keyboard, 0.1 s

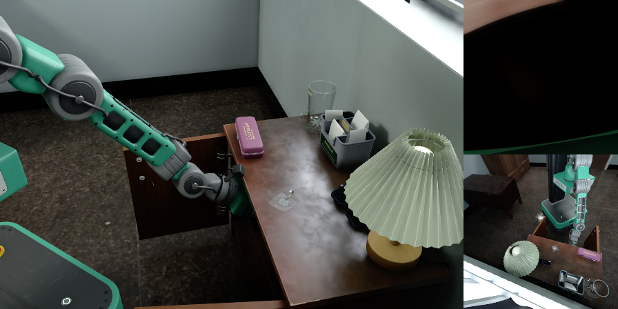R 115 830 896, 85 50 19, 21 0 -98, 84. Camera 1110, 0 59 80, 100 1 0

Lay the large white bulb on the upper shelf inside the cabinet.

> a5 r1 s1
